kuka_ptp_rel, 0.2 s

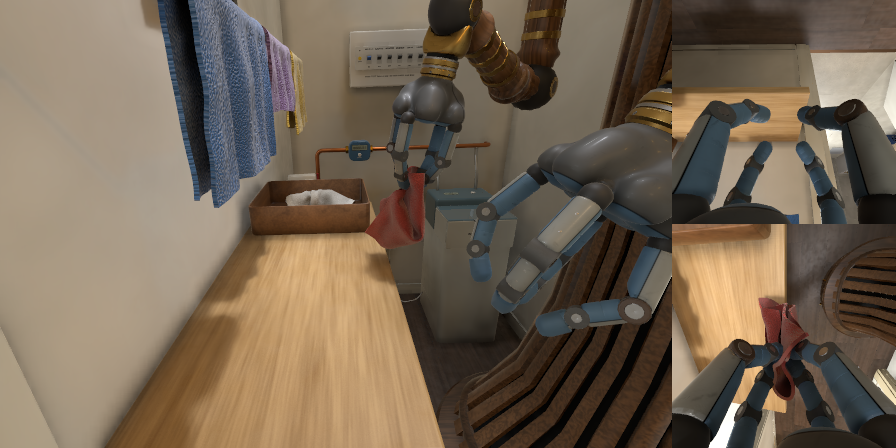R joints -55 -10 12 123 -6 -105 -93, 407 0 1042, 20 -1 -98, -69 71 -15, 7, tips 0 -13 178, 14 4 179, 3 14 179, -14 -1 179. L joints -56 -59 24 132 -3 -52 4, 358 330 1003, 53 0 -85, -60 70 -37, 55, tips 0 38 179, 38 0 179, 0 -38 179, -38 0 179. Torso joints 667. Base. Camera 534 632 1202, 3 -93 -36, -100 -2 -3

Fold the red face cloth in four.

R: PTP_REL {A1 0.15, A2 -0.19, A3 0.46, A4 -1.58, A5 -2.15, A6 4.57, A7 -0.72}
R: GRIP(0.0)
L: GRIP(55.6)
